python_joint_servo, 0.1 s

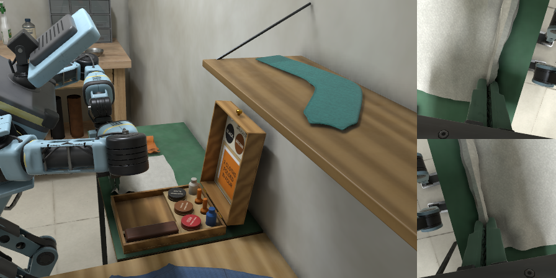R joints 135 32 -112 130 84 -62 7, 375 -75 18, 5 17 -98, 100 1 5, 3. L joints 128 41 -105 133 -98 69 3, 378 109 19, 5 -18 -98, -100 -1 -5, 3. Torso joints 333. Base. Camera 230 -1276 799, 33 83 -44, 94 -34 6
right.servo_j([2.356, 0.556, -1.956, 2.275, 1.472, -1.079, 0.128])
right.gripper.move(0.003)
left.servo_j([2.231, 0.714, -1.830, 2.319, -1.709, 1.203, 0.058])
left.gripper.move(0.003)
torso.move(0.333)
base.move(0.000, 0.000, 0.000)

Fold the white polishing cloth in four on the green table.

right.servo_j([2.382, 0.563, -1.927, 2.253, 1.545, -1.106, 0.082])
right.gripper.move(0.004)
left.servo_j([2.256, 0.717, -1.799, 2.293, -1.640, 1.222, 0.018])
left.gripper.move(0.004)
